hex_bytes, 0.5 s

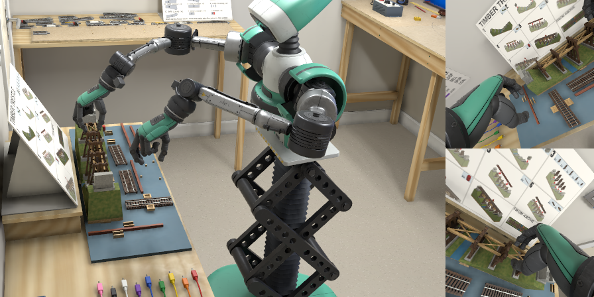R -363 827 1715, 2 100 -4, -97 1 -24, 26, tips 15 23 124, 24 64 126, 6 65 125, -10 41 59, -21 40 54. L -148 778 1443, 0 100 1, 96 0 29, 38, tips 15 -20 124, 24 -73 125, 6 -73 125, -10 -40 66, -21 -39 59. Base. Camera 981, 3 46 89, 100 -6 0

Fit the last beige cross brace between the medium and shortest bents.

80380089F8007C5802E07800800800800800800800800800800800800800800800800800800800800800997800800800800800800800800800800800800800800800800800800
